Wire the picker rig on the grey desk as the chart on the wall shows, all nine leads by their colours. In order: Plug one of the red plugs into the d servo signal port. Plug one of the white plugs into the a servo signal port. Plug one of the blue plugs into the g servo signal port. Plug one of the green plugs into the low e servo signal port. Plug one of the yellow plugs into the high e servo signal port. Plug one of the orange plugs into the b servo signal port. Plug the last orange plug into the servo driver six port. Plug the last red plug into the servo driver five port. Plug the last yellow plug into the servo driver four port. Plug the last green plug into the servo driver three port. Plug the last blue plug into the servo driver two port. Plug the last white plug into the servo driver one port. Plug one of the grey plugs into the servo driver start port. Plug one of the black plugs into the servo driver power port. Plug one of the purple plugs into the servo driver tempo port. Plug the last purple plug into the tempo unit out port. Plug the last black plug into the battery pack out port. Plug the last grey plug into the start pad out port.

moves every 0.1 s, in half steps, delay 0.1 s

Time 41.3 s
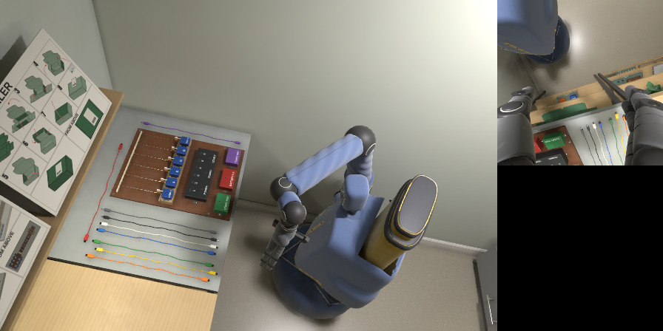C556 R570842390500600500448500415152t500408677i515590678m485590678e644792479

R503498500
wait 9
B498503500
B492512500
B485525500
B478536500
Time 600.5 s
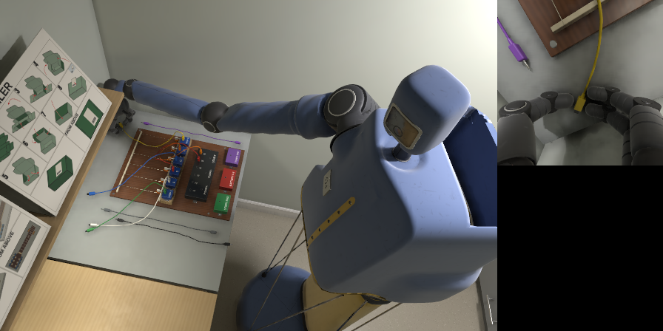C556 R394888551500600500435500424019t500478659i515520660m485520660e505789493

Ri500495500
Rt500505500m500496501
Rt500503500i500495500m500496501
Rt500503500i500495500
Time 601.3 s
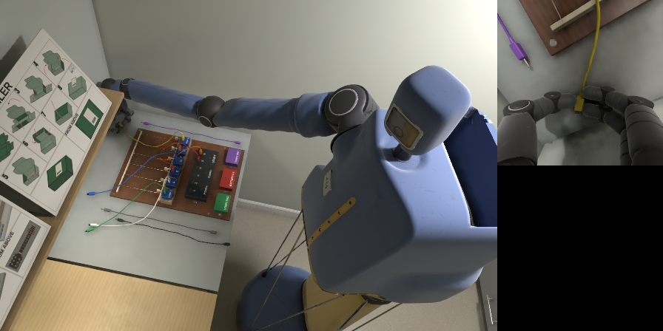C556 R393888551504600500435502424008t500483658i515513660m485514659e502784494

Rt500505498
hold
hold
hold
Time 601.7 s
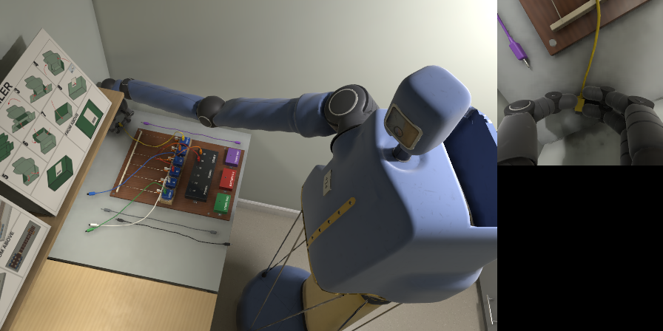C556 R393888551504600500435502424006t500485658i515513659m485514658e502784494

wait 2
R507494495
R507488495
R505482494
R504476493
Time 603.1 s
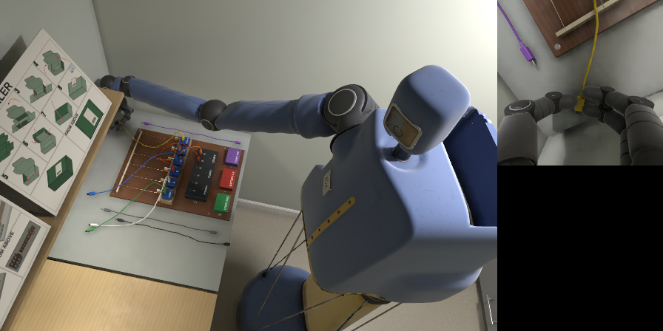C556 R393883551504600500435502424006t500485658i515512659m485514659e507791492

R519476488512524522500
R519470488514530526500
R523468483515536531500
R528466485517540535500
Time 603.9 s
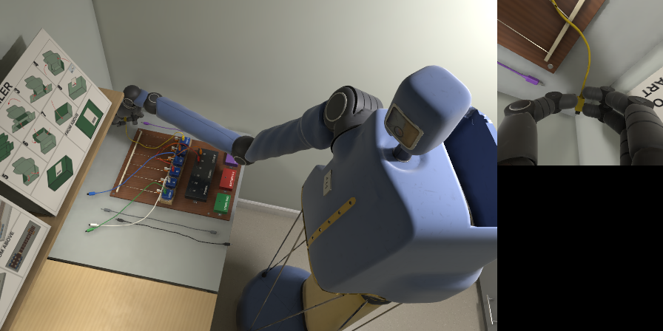C556 R401870547469591527409480463006t500485658i515512659m485514659e545826479

R532460480513542539500e593526529
R533460482511542538500e585514540
R535460480509542538500e571508541
R536458479507542539500e557502542
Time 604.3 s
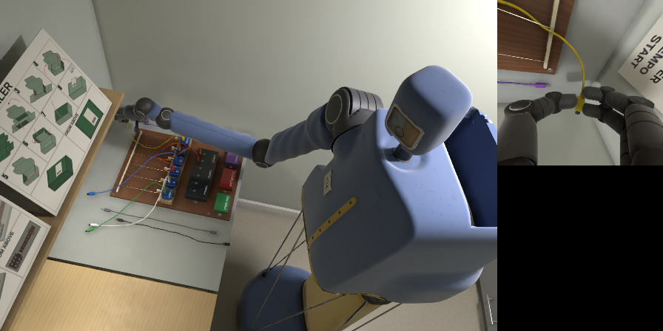C556 R407862544456578545411457488006t500485658i515512659m485514659e564830486

R539458476504542539500
R541456476503542541500
R546454474500540541500
R550454473496538543500
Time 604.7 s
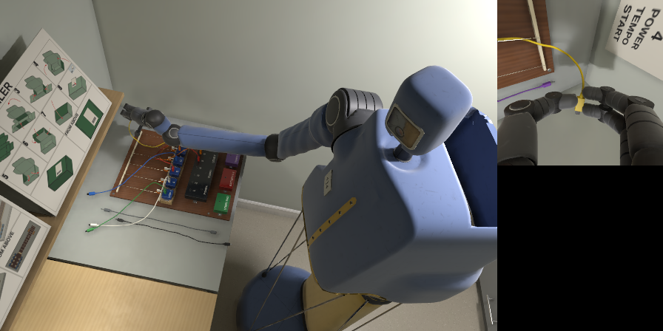C556 R414854540452565559424435509006t500485658i515512659m485514659e571830492

R554454471490536543500
R560452468488534543500
R568452468483532545500
R575456466478526545500
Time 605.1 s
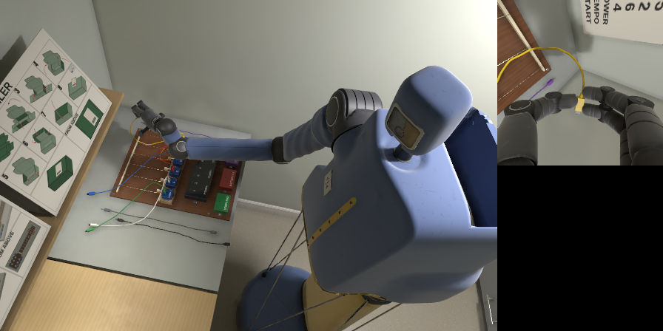C556 R427843534448553567457416533006t500485658i515512659m485514659e581834486

R581460463474518546500e593526455
R583464463471512546500e619520463
R585470464468506544500
R585476464468500541500
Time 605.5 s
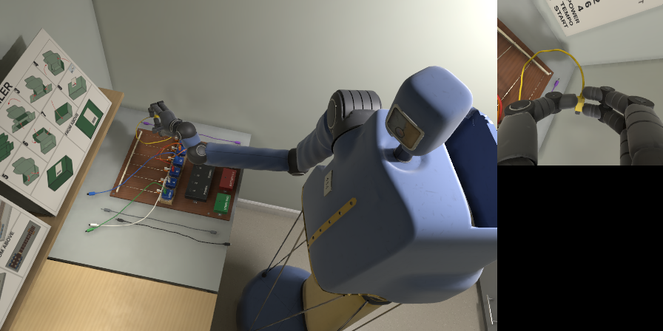C556 R443836526439549563490417555006t500485658i515512659m485514659e604839477

R583484463469494539500e668490481
R583492463469492539500e671474495
R585498461469490539500e668462500
R586504457469490539500e664452502
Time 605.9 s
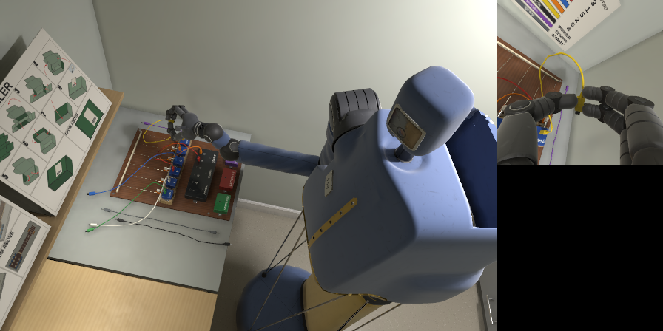C556 R457833519427544552507430571006t500485658i515512659m485514659e629837473

R590512453468490541500
R596522447468492541500
R599532439469494539500
R597546437472498537500
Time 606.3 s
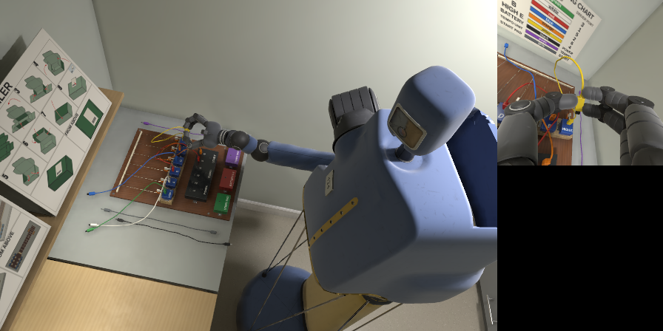C556 R478836508412530537521455587006t500485658i515512659m485514659e668825465

R585562437476498529500
R566580444482498522500e564468445
R542594452489496515500
R510594466495492509500
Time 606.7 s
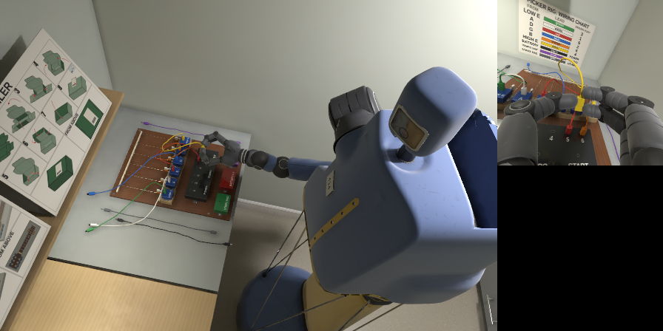C556 R493848497408520533527473592006t500485658i515512659m485514659e681819454

R484586479495490506500
R469562493495492506500
R466540499493494507500
R476520500493496505500
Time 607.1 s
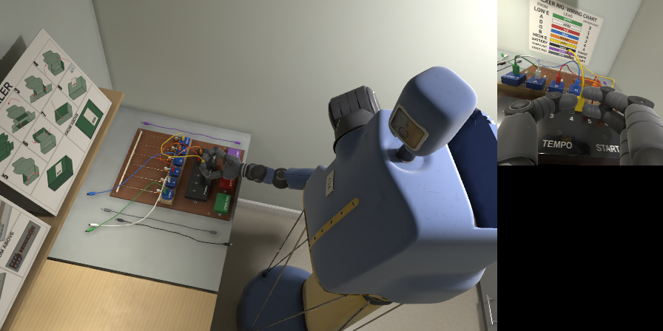C556 R490866492405515526523479595006t500485658i515512659m485514659e676822453

R484508499494496503500
R493500499
hold
R501498499500500500500
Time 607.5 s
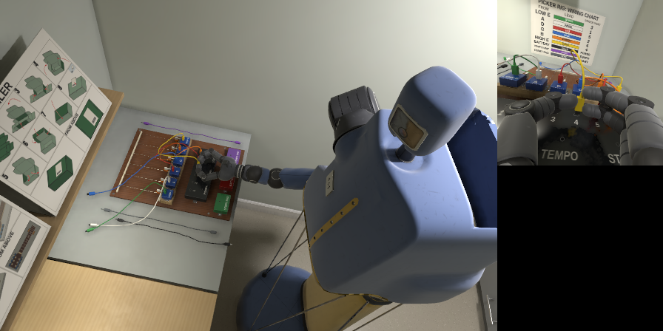C556 R487868492404513524522483596006t500485658i515512659m485514659e674823455

hold
hold
R496502499
R496506499
R496508499
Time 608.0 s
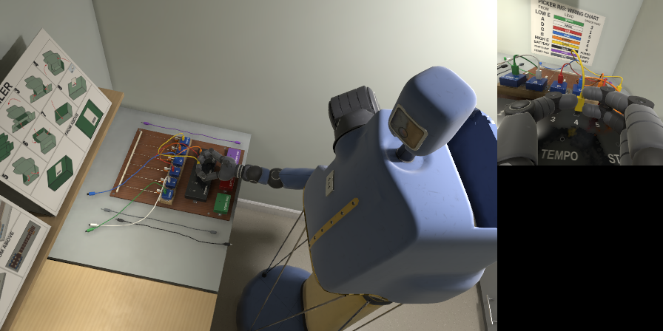C556 R487869492404513524522483596006t500485658i515512659m485514659e673824455

R494508497
R493508499
R494504500
R497502500
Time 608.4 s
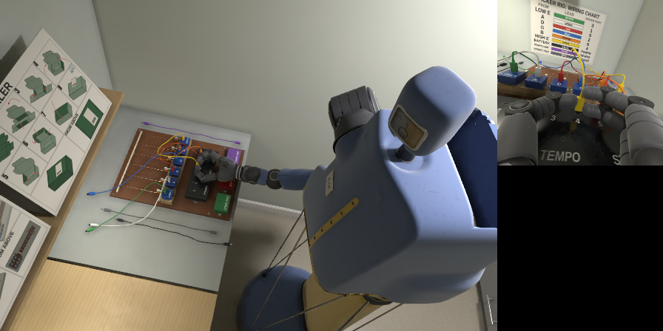C556 R486871492404513524522483596006t500485658i515512659m485514659e672825454

R497502500
hold
R496500499
R496502499
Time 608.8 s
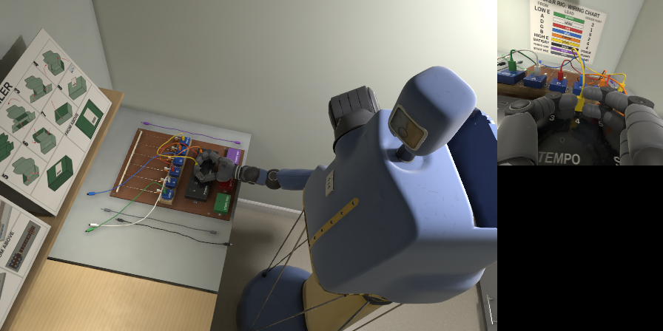C556 R485872493404513524522483596006t500485658i515512659m485514659e671825455

hold
R501496499
hold
hold
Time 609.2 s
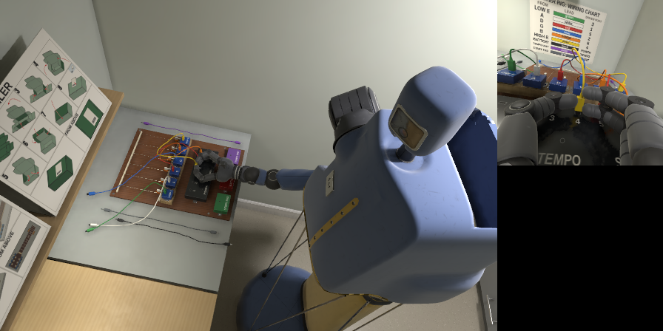C556 R485872493404513524522483596006t500485658i515512659m485514659e671825454

R499498499
hold
hold
hold
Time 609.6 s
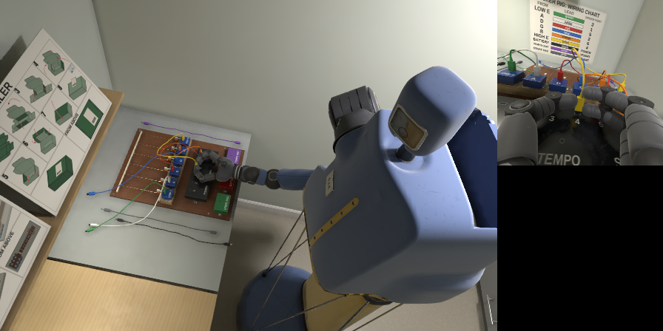C556 R485872493404513524522483596006t500485658i515512659m485514659e671825455

R499500499500502500500
R499500499500504500500
R499500499500504500500
R499500499
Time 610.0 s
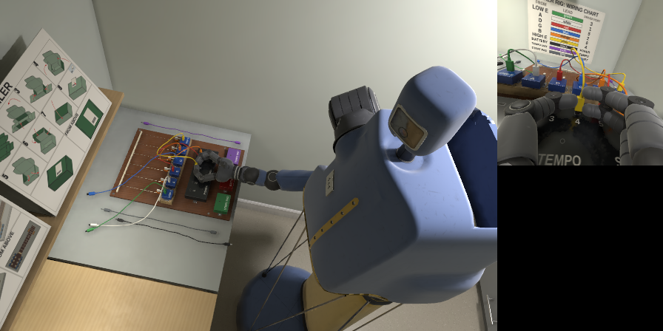C556 R485872493404513526523483596006t500485658i515512659m485514659e671826453

R499502499500502500500
R499502499499502501500
R499502499
hold
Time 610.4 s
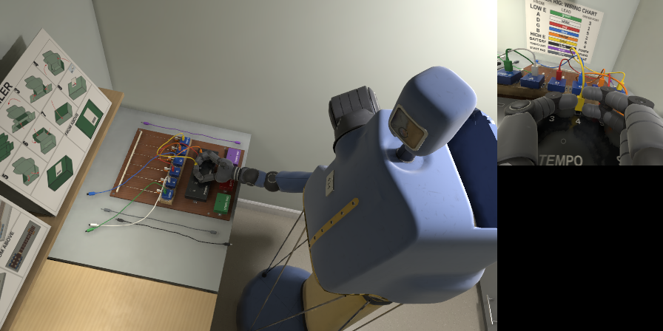C556 R485873493405513527525484595006t500485658i515512659m485514659e670826451

hold
hold
R501500499499498504500
R501500499500496508500
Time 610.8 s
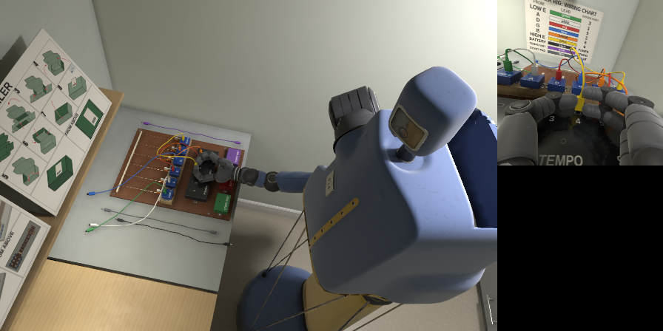C556 R485873493404512527525484596006t500485658i515512659m485514659e670826451

R501500499500494508500
R503500497500494508500
R501502499502494507500
R501502499502494504500
